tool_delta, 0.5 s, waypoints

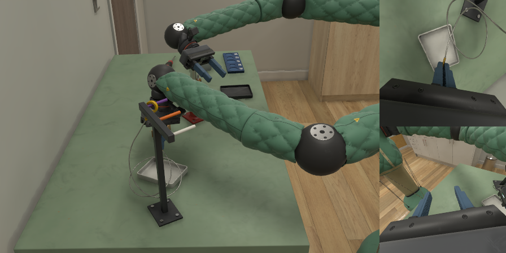R 58 529 1226, 59 44 -68, -73 -7 -68, 56. L -126 682 1058, -12 97 -20, -85 -20 -48, 3. Camera 775, -2 50 86, 100 5 0

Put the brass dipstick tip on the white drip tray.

R500500500 L497500520507500500497
